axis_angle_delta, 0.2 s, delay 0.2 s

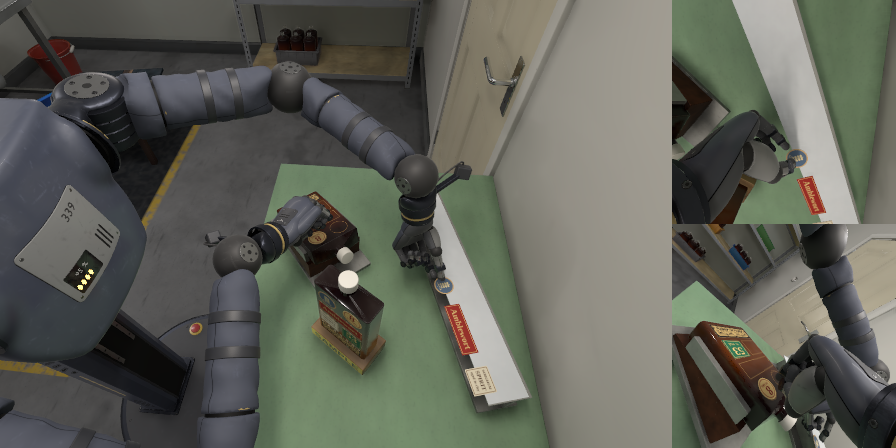R 421 188 137, 45 31 -84, 22 87 44, 0, tips 21 44 81, 17 47 124, 6 44 75, -10 40 66, -22 39 60. L 663 124 86, 44 -68 -59, 31 -51 80, 7, tips 15 -30 124, 15 -60 126, 6 -44 74, -10 -40 66, -21 -39 60. Camera 508 -240 726, -7 59 -80, 100 8 -3

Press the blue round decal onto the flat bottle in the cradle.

right position: 0.0 0.0 0.0; thumb: 0.0 0.0 0.0; index: 0.0 0.2 0.1; middle: 0.0 0.0 0.0; ring: 0.0 -0.1 0.0; little: 0.0 -0.1 0.1
left position: 0.1 -0.6 -0.2; rotation: 0.12 -0.99 -0.03 0.1; gripper: 0.0; thumb: 0.0 -0.7 0.0; index: 0.1 0.4 -0.1; middle: 0.0 0.0 0.0; little: 0.0 0.0 0.0
